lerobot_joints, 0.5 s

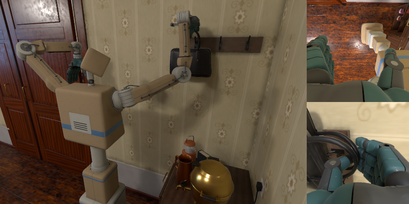R joints 92 72 78 55 -95 8, 559 -498 1882, 98 -3 -19, 19 -2 98, 0, tips 0 -9 178, 43 4 182, 14 5 182, -14 5 182, -43 4 182. L joints 26 142 119 -33 90 -65, 282 337 1502, 0 0 -100, 0 -100 0, 156, tips 0 97 180, 43 -93 183, 14 -93 183, -14 -93 183, -43 -93 183. Torso joints 725. Camera -780 -718 1791, 88 34 -33, 36 -93 0
{"right_j1.pos": 91.9, "right_j2.pos": 72.3, "right_j3.pos": 77.7, "right_j4.pos": 54.9, "right_j5.pos": -95.5, "right_j6.pos": 7.9, "right_grip.pos": 0, "right_thumb_x.pos": 0.0, "right_thumb_y.pos": -9.2, "right_thumb_z.pos": 178.2, "right_index_x.pos": 42.7, "right_index_y.pos": 4.5, "right_index_z.pos": 181.7, "right_middle_x.pos": 14.2, "right_middle_y.pos": 4.5, "right_middle_z.pos": 181.7, "right_ring_x.pos": -14.2, "right_ring_y.pos": 4.5, "right_ring_z.pos": 181.7, "right_little_x.pos": -42.7, "right_little_y.pos": 4.5, "right_little_z.pos": 181.6, "left_j1.pos": 25.7, "left_j2.pos": 141.9, "left_j3.pos": 119.2, "left_j4.pos": -32.8, "left_j5.pos": 90.0, "left_j6.pos": -65.2, "left_grip.pos": 100, "left_thumb_x.pos": 0.0, "left_thumb_y.pos": 96.6, "left_thumb_z.pos": 180.2, "left_index_x.pos": 42.7, "left_index_y.pos": -93.4, "left_index_z.pos": 183.4, "left_middle_x.pos": 14.2, "left_middle_y.pos": -93.4, "left_middle_z.pos": 183.4, "left_ring_x.pos": -14.2, "left_ring_y.pos": -93.4, "left_ring_z.pos": 183.4, "left_little_x.pos": -42.7, "left_little_y.pos": -93.4, "left_little_z.pos": 183.4, "t1.pos": 724.7}

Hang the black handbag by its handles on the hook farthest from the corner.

{"right_j1.pos": 93.9, "right_j2.pos": 66.6, "right_j3.pos": 71.4, "right_j4.pos": 48.1, "right_j5.pos": -91.9, "right_j6.pos": 3.7, "right_grip.pos": 0, "right_thumb_x.pos": 0.0, "right_thumb_y.pos": 13.0, "right_thumb_z.pos": 166.1, "right_index_x.pos": 42.7, "right_index_y.pos": -2.8, "right_index_z.pos": 178.1, "right_middle_x.pos": 14.2, "right_middle_y.pos": -2.3, "right_middle_z.pos": 178.8, "right_ring_x.pos": -14.2, "right_ring_y.pos": -2.3, "right_ring_z.pos": 178.8, "right_little_x.pos": -42.7, "right_little_y.pos": -2.8, "right_little_z.pos": 178.1, "left_j1.pos": 25.7, "left_j2.pos": 141.9, "left_j3.pos": 119.2, "left_j4.pos": -32.7, "left_j5.pos": 90.0, "left_j6.pos": -65.1, "left_grip.pos": 100, "left_thumb_x.pos": 0.0, "left_thumb_y.pos": 96.6, "left_thumb_z.pos": 180.2, "left_index_x.pos": 42.7, "left_index_y.pos": -93.4, "left_index_z.pos": 183.4, "left_middle_x.pos": 14.2, "left_middle_y.pos": -93.4, "left_middle_z.pos": 183.4, "left_ring_x.pos": -14.2, "left_ring_y.pos": -93.4, "left_ring_z.pos": 183.4, "left_little_x.pos": -42.7, "left_little_y.pos": -93.4, "left_little_z.pos": 183.4, "t1.pos": 724.9}
